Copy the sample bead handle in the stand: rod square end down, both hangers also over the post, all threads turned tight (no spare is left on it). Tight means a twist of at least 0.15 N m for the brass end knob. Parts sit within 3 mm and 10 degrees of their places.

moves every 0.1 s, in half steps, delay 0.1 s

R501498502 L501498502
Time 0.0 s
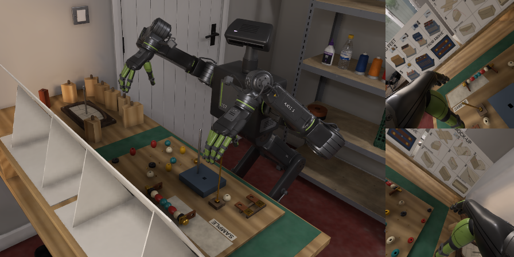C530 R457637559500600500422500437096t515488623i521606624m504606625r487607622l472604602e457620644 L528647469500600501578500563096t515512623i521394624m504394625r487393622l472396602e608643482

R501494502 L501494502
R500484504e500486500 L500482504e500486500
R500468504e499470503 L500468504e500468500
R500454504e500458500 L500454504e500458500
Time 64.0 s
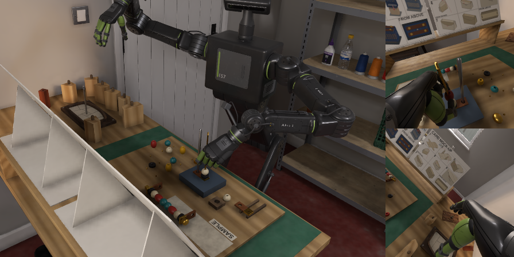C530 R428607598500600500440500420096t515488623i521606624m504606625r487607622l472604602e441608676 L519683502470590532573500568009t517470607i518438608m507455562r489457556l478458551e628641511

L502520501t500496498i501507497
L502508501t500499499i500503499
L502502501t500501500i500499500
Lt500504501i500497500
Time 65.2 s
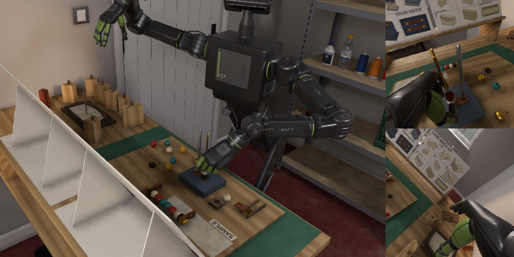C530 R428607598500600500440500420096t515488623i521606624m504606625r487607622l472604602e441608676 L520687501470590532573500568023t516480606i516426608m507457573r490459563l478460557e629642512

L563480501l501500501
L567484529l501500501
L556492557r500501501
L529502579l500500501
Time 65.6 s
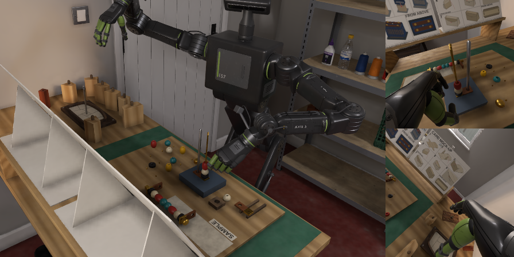C530 R429607598500600500440500420096t515488623i521606624m504606625r487607622l472604602e441608676 L531684502470590532573500568023t516480606i516426608m507457574r490459565l478460558e639638516

L502510593
L477516594e481516491
L457516589e457532479
L445516583500496500500e428544473
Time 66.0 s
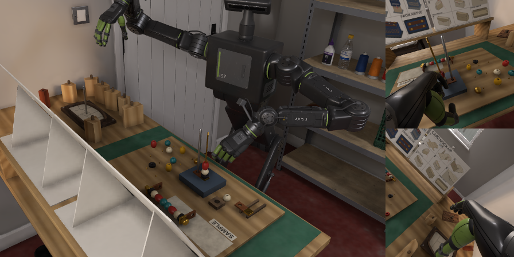C530 R429606598500600500440500420096t515488623i521606624m504606625r487607622l472604602e441607676 L533686520470590532573500568023t516480606i516426608m507457574r490460566l478460559e642639518

L437516578499490498500
L432514574497484497500
L429514570497478497500
L426512569497474497500
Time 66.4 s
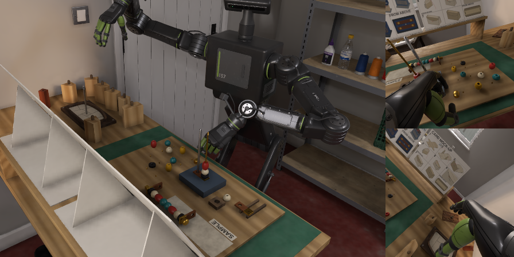C530 R428607598500600500440500420096t515488623i521606624m504606625r487607622l472604602e441608676 L520690537470591530569499573023t516480606i516426608m507457574r490460566l478460559e623650513

L423512566496474495500
L421512564496474495500e344546530
L422514562496474495500e354534542
L425516557494476495500e369526550
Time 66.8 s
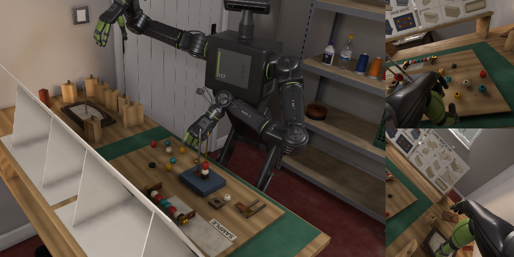C530 R428607598500600500440500420096t515488623i521606624m504606625r487607622l472604602e441607676 L503693551468592522554499584023t516480606i516426608m507457574r490460566l478460559e592663516

L433516548497478497500e391520554
L454516534497484497500
L473514520498490499500
L488508510498494501500
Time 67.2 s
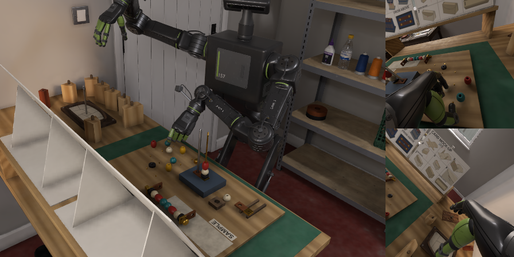C530 R428607598500600500440500420096t515488623i521606624m504606625r487607622l472604602e441607676 L488697561468594514540500592023t516480606i516426608m507457574r490460566l478460559e569668526

L499502502500498500500
hold
hold
L499504502
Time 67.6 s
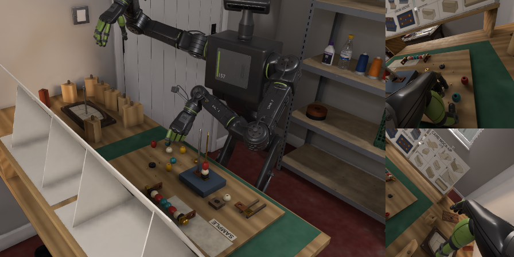C530 R428607598500600500440500420096t515488623i521606624m504606625r487607622l472604602e441607676 L486698562468594513538500593023t516480606i516426608m507457574r490460566l478460559e566669528

L493512506
L490518507
L488520508
L491522507
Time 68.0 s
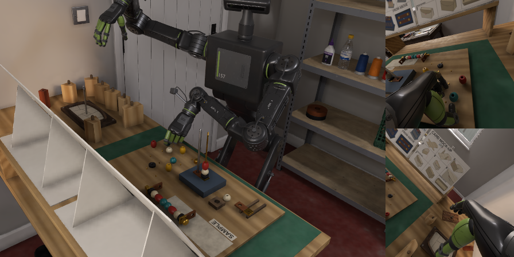C530 R428607598500600500440500420096t515488623i521606624m504606625r487607622l472604602e441607676 L485701563468594513538500593023t516480606i516426608m507457574r490460566l478460559e566670529

L499520502
L502512499
hold
hold
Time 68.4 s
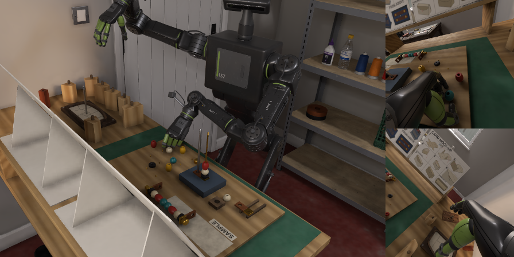C530 R428607598500600500440500420096t515488623i521606624m504606625r487607622l472604602e441607676 L483705564468594513538500593023t516480606i516426608m507457574r490460566l478460559e566672531

Lt501496500i501505500
hold
Lt500496500i500505500
Lt500497500i500505500
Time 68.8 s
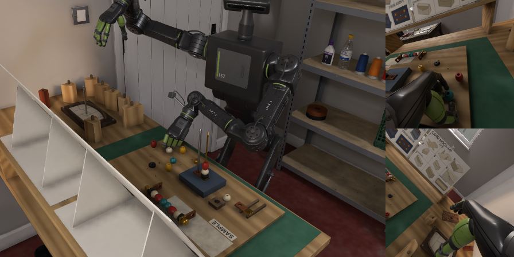C530 R428607598500600500440500420096t515488623i521606624m504606625r487607622l472604602e441607676 L483705564468594513538500593018t517477606i517431608m507457574r490460566l478460559e566672531

Li500505500
Lt500498500i500505500
Lt501497500i501505500
Lt500499500i500501500
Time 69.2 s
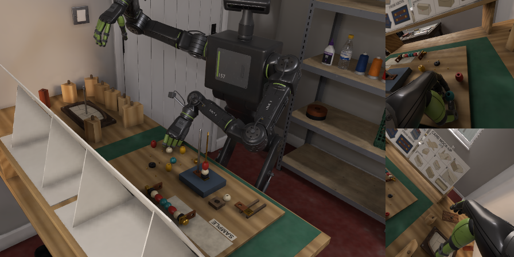C530 R428607598500600500440500420096t515488623i521606624m504606625r487607622l472604602e441607676 L483705564468594513538500593012t517474606i518436608m507457574r490460566l478460559e566672531

Lt500499499i500502498
Lt500496498i501504497m500500497r500500497l501500498
L502496501t500495498i501506497
L504482499i501505498m500500497r500500497l501499497
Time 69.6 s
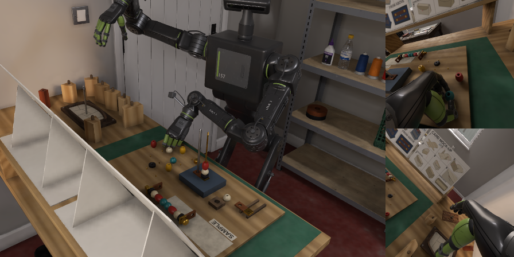C530 R428607598500600500440500420096t515488623i521606624m504606625r487607622l472604602e441607676 L483705564468594513538500593010t517472606i518437607m507457572r490460564l479460558e566672531

L505464494t500495499i501507498m500500497r500500497e493482490
L513442480m500500497l501500498e498470478
L523426464m500500497r500500497l500500498e510466468
L532418451e520462461
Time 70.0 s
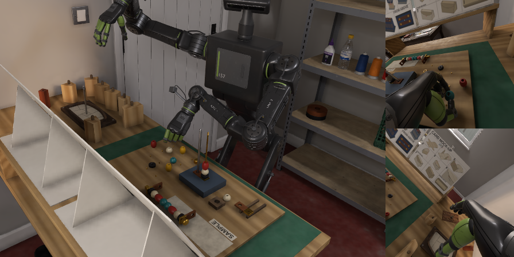C530 R428607598500600500440500420096t515488623i521606624m504606625r487607622l472604602e441607676 L485696561468594513538500593009t517471607i518437608m507457568r490460561l479460555e565668528

L541416447m500500497r500499497l500500498
L547414445
L547416447t500496497m500500497r500499498l500499498e536452458
L549418446e542426450
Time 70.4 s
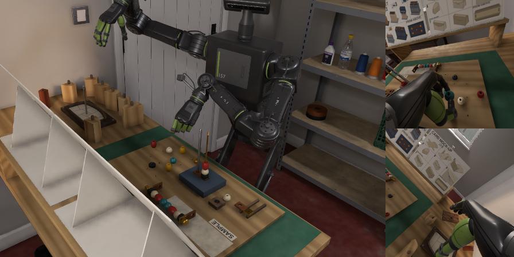C530 R428607598500600500440500420096t515488623i521606624m504606625r487607622l472604602e441607676 L493678549468594513538500593009t517471607i518437608m507457565r490459558l478460553e571660520

L549418444e553404445
L549420440500502500500m500499499r500499499l500499499e567402452
L550424436e574420466
L550430429499506498500e581444477
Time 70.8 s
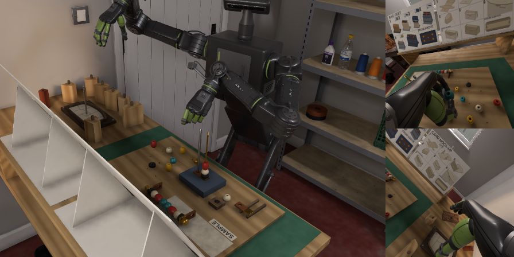C530 R428607598500600500440500420096t515488623i521606624m504606625r487607622l472604602e441608676 L503661536468594513538500592009t517471606i518437608m507456563r490458557l478458551e583642509

L549438424499510498500e585462486
L547450416500512500500
L545460410500510500500
L543476411500508500500
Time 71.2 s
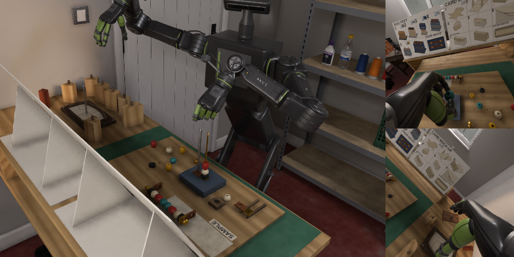C530 R428607598500600500440500420096t515488623i521606624m504606625r487607622l472604602e441608676 L513649519469594515545500590009t517471606i518437608m507456563r490458556l478458551e602633505

L538490414500506500500e560512508
L527504436
L516512460
L507508481
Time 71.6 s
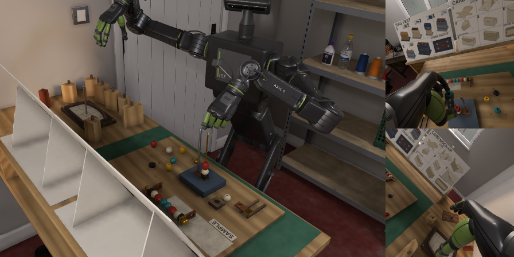C530 R428607598500600500440500420096t515488623i521606624m504606625r487607622l472604602e441608676 L519648503470594516548500588009t517471606i518437608m507456563r490458556l478458551e614634507

hold
hold
hold
hold
L501502502
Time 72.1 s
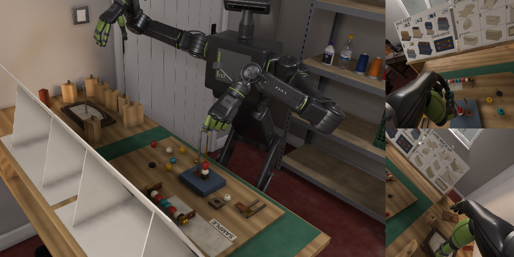C530 R428607598500600500440500420096t515488623i521606624m504606625r487607622l472604602e441608676 L520649502470594516547500588009t517471606i518437608m507456563r490458556l478458551e616635507

L499506502
L501512502
L502512501
L502508501
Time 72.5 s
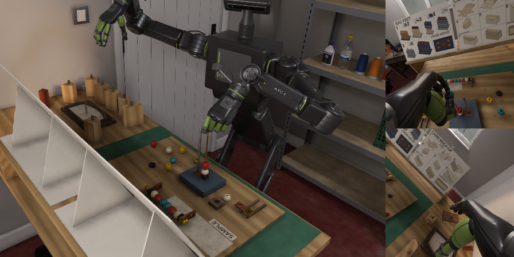C530 R428607598500600500440500420096t515488623i521606624m504606625r487607622l472604602e441608676 L519651502470594516547500588009t517471606i518437608m507456563r490458556l478458551e616636507

hold
hold
hold
L502506501t501495498i502509496m500499500r500499499
L502516501
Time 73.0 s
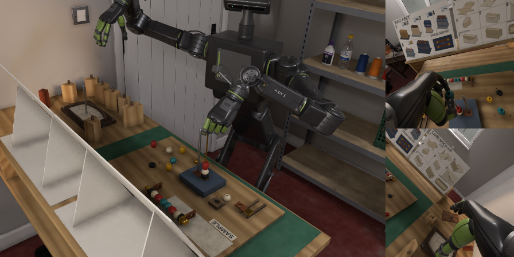C530 R428607598500600500440500420096t515488623i521606624m504606625r487607622l472604602e441608676 L519652502470594516547500588009t517471606i518437608m507456563r490458556l478458551e616636507

L502524501
L502528499t500495497i501509495
L504530499
L504530501501500502500
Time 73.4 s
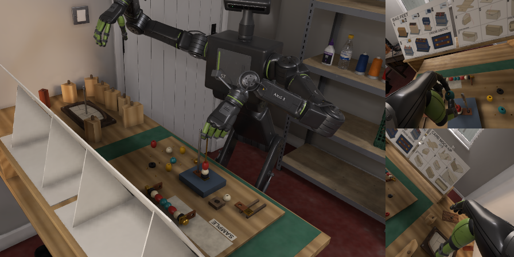C530 R428607598500600500440500420096t515488623i521606624m504606625r487607622l472604602e441608676 L519657502470594516548500588010t518471607i518437608m507455563r490457556l478458551e617639508

L502530501
L501530502
L502530501
L502528501
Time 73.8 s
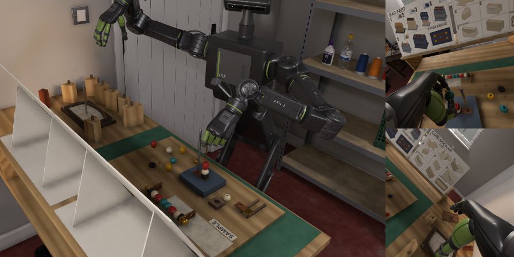C530 R428607598500600500440500420096t515488623i521606624m504606625r487607622l472604602e441608676 L519664502470594516547500588010t518471606i518437608m507455563r490457556l478458551e619642509

L502530501
L502530501
L502530501
L502528499
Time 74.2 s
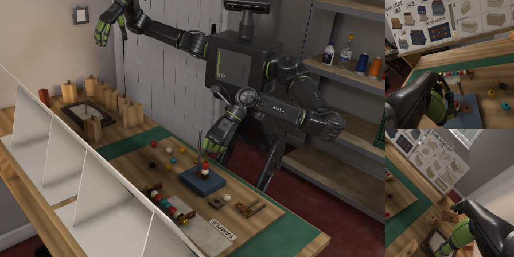C530 R428607598500600500440500420096t515488623i521606624m504606625r487607622l472604602e441608676 L519671502470594516548500588010t518471606i518437608m507455563r490457556l478458551e620645510

L502530499
L502528501
L502526501e505504503
L502520501t499496498i501507497
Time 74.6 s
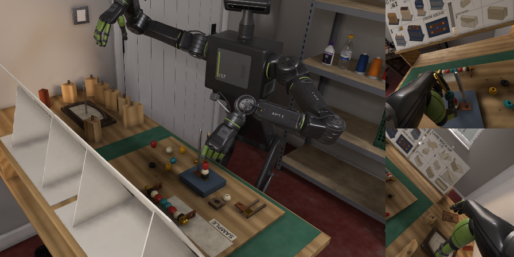C530 R428607598500600500440500420096t515488623i521606624m504606625r487607622l472604602e441608676 L519678502470594516548500588010t518471606i518437608m507455563r490457556l478458551e621648511

L502510501500500500500t500499499i501502499
Lt500501500i500499500
Lt500504501i500497500
Lt499506500i499496499
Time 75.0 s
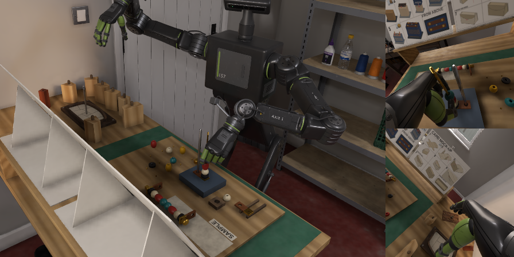C530 R428607598500600500440500420096t515488623i521606624m504606625r487607622l472604602e441608676 L519681502470594516548500588011t518471606i518435608m507455563r490457556l478458551e622648511

Lt499510500i499490499m500501505r500502504l501502503
Lt499506500i499492500m500501506l500501503
Lm500500506r500502507l500501504
L504496499i500499500m499500506
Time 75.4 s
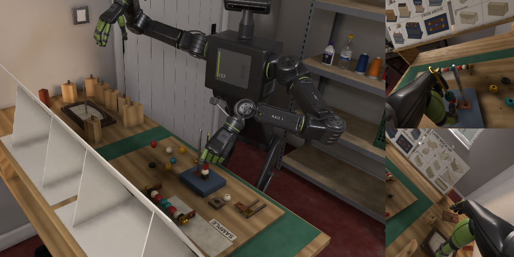C530 R428607598500600500440500420096t515488623i521606624m504606625r487607622l472604602e441608676 L519681502470594516548500588024t517481607i517427608m507456567r490459559l478459553e622648511

L515494496i500501500m499501505r500500504
L531492493r500500502l501502503
L549490505r500500502
L560490520r500500502l501501503
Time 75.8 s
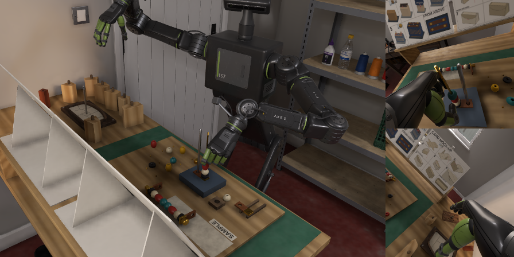C530 R428607598500600500440500420096t515488623i521606624m504606625r487607622l472604602e441608676 L522680501470594516548500588024t516481607i517426608m506457574r490460564l478460556e625647512

L554494551500502500500
L535498577500504500500
L506502592500510500500
L478504596500514500500
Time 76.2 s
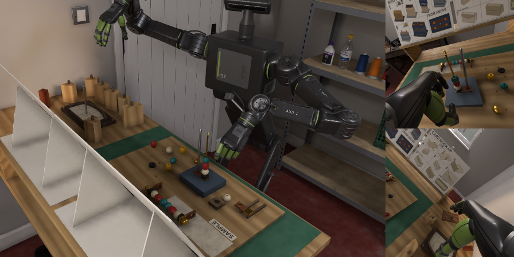C530 R429606598500600500440500420096t515488623i521606624m504606625r487607622l472604602e441608676 L533679511470594516549500587024t516481607i517427608m506457574r490460566l479461559e635644515

L453506589502516499500e430530481
L435510577502516499500e408534478
L420516556500516500500
L410524536500516500500
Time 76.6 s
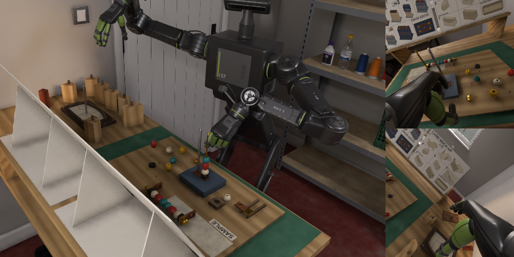C530 R428607598500600500440500420096t515488623i521606624m504606625r487607622l472604602e441608676 L524680530472594520558500581024t516481607i517427608m506457574r490460566l479461559e622650512

L408534514500516500500
L412542496500518500500
L422550481501516502500
L437552475501514502500
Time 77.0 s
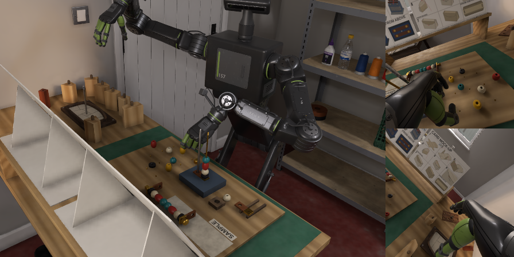C530 R428607598500600500440500420096t515488623i521606624m504606625r487607622l472604602e441608676 L504688534475594524568499573024t516481607i517427608m506457574r490460566l479461559e603658512

L459544481499510502500
L478532490499506502500
L493516496e496500501
hold
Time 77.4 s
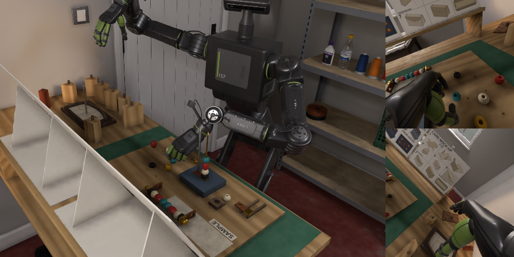C530 R428607598500600500440500420096t515488623i521606624m504606625r487607622l472604602e441608676 L494698531477594526574500568024t516481607i517427608m506457574r490460566l479461559e597661514

hold
L504500499500500500500
L502500501
L499504504
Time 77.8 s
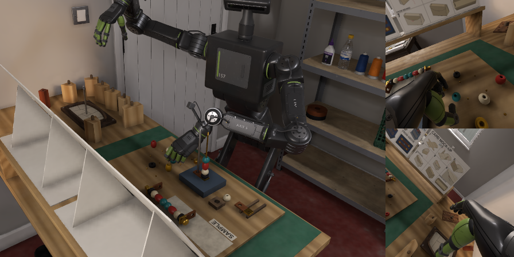C530 R428607598500600500440500420096t515488623i521606624m504606625r487607622l472604602e441607676 L493698530477594526574500568024t516481607i517427608m506457574r490460566l479461559e597661514

L496512507
L493518510
L491522513
L495522510
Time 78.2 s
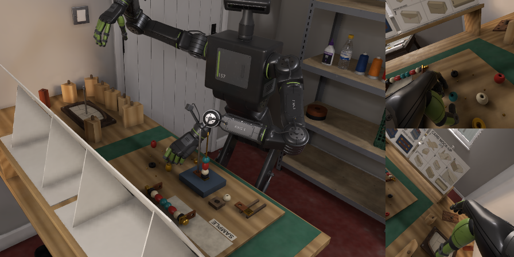C530 R428607598500600500440500420096t515488623i521606624m504606625r487607622l472604602e441607676 L492702532477594526574500568024t516481607i517427608m506457574r490460566l479461559e596662515

L499520504
L502512501
hold
hold
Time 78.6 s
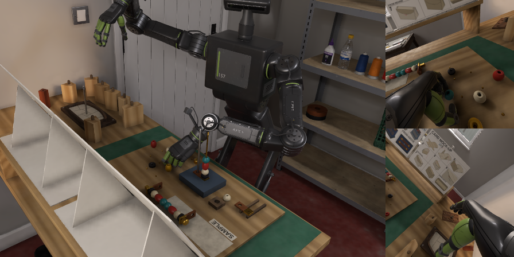C530 R428607598500600500440500420096t515488623i521606624m504606625r487607622l472604602e441607676 L491705533477594526574500568024t516481607i517427608m506457574r490460566l479461559e595665516

Lt501496500i501505500
hold
Lt501495500i501505500
Li500505500
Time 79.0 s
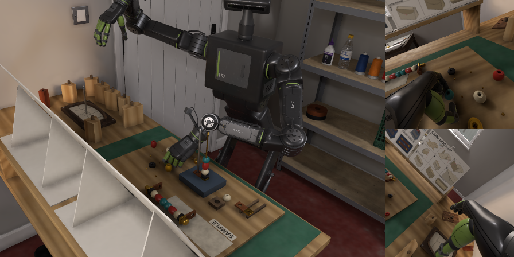C530 R428607598500600500440500420096t515488623i521606624m504606625r487607622l472604602e441607676 L491705533477594526574500568018t517477607i517431608m506457574r490460566l479461559e595665516

Lt500497499i500505500
Li500505500
Lt500497500i501505500
Lt500499500i500501499
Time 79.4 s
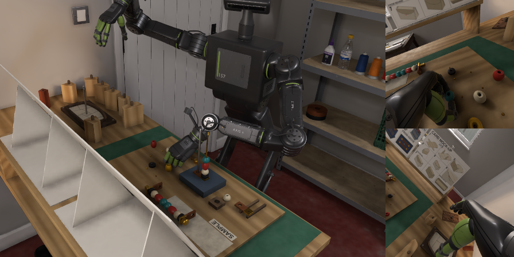C530 R428607598500600500440500420096t515488623i521606624m504606625r487607622l472604602e441607676 L491705533477594526574500568012t517474606i518436608m506457574r490460566l479461559e595665516

Lt500499499i500502498r500500499
Lt500496498i500504497m501500498r500500497l500499498
L502496499t500495498i501506498m501500497l501500497
L504484499m500500497r500500497l501500497
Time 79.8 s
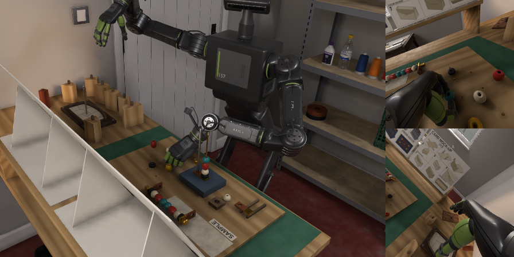C530 R428607598500600500440500420096t515488623i521606624m504606625r487607622l472604602e441607676 L491705533477594526574500568010t517472606i518437607m506457572r490460564l479461558e595665516

L506466498t500495499i501507498m500500497r500500497l501500498
L510440497m500500497r500500497l500500498
L513416496499500498500m500500497r500500497l500500498
L517402493t501495497i501507497m500500497r500500497l500500498e495450476
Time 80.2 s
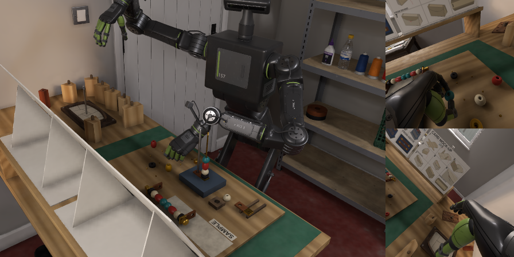C530 R428607598500600500440500420096t515488623i521606624m504606625r487607622l472604602e441607676 L492696532476594525574500568009t517471607i518437608m507457568r490460561l479461555e595662515

L516398491e497444476
L519396488m500500497r500499498l500499498e500448479
L522396483e503446480
L527400478e510446483
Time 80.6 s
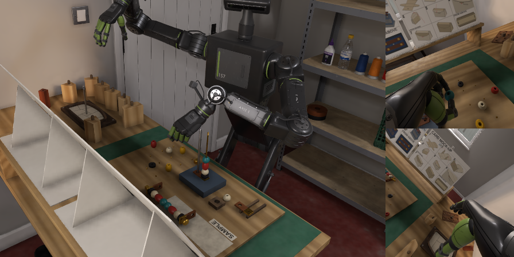C530 R428607598500600500440500420096t515488623i521606624m504606625r487607622l472604602e441607676 L495675530477594525574500568009t518471606i518437608m506457565r491459558l479460553e595651510

L531404470m500499499r499499499l500499499e516448485
L540410457
L547420447
L555438438m500499499r500499499l500499499
